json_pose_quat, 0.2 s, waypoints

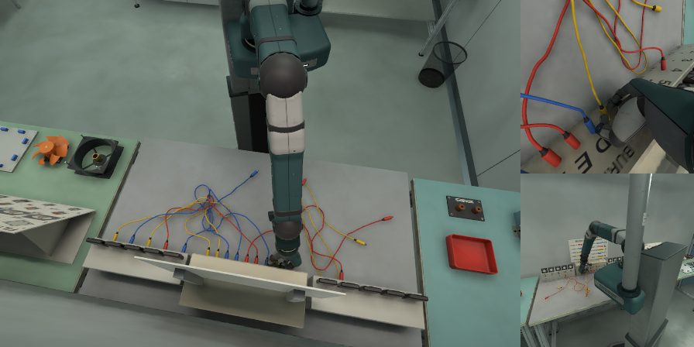R 693 -80 45, 28 -62 -73, 28 78 -56, 1, tips 20 34 106, 19 56 108, 7 45 63. Base. Camera 790 -132 943, -44 6 -90, 17 98 -1
{"arm": {"position": [0.693, -0.080, 0.045], "rotation": [0.183, 0.090, 0.925, -0.320], "gripper": 0.001, "thumb": [0.020, 0.034, 0.106], "index": [0.019, 0.056, 0.108], "middle": [0.007, 0.045, 0.063]}, "base": [0.000, 0.000, 0.000]}

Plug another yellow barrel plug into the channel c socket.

{"arm": {"position": [0.696, -0.081, 0.046], "rotation": [0.189, 0.092, 0.924, -0.319], "gripper": 0.000, "thumb": [0.019, 0.048, 0.099], "index": [0.022, 0.043, 0.100]}}
